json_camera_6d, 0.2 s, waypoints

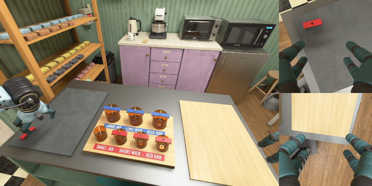R 371 146 321, 0 64 77, 100 0 0, 76, tips 19 -46 131, 19 46 131, -19 46 131, -19 -47 131. L -432 121 544, -37 57 74, 51 -54 67, 78, tips 19 47 131, 19 -47 131, -19 -47 131, -19 47 131. Base. Camera 547, 0 -78 -62
{"right": {"position": [0.371, 0.146, 0.321], "rotation": [-0.001, -0.769, 0.639, 1.000, -0.001, -0.001], "gripper": 0.076, "thumb": [0.019, -0.046, 0.131], "index": [0.019, 0.046, 0.131], "middle": [-0.019, 0.046, 0.131], "ring": [-0.019, -0.047, 0.131]}, "left": {"position": [-0.432, 0.121, 0.544], "rotation": [-0.775, -0.625, 0.095, 0.514, -0.536, 0.670], "gripper": 0.078, "thumb": [0.019, 0.047, 0.131], "index": [0.019, -0.047, 0.131], "middle": [-0.019, -0.047, 0.131], "ring": [-0.019, 0.047, 0.131]}, "base": [0.000, 0.000, 0.000]}

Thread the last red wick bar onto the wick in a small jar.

{"right": {"position": [0.371, 0.146, 0.321], "rotation": [-0.001, -0.769, 0.639, 1.000, -0.002, -0.001], "gripper": 0.077, "thumb": [0.018, -0.046, 0.132], "index": [0.019, 0.047, 0.131], "middle": [-0.019, 0.047, 0.131], "ring": [-0.019, -0.047, 0.131]}, "left": {"position": [-0.499, 0.126, 0.556], "rotation": [-0.834, -0.552, -0.008, 0.373, -0.575, 0.728], "gripper": 0.078, "thumb": [0.019, 0.047, 0.131], "index": [0.019, -0.047, 0.131], "middle": [-0.019, -0.047, 0.131], "ring": [-0.019, 0.047, 0.131]}, "base": [0.000, 0.000, 0.000]}
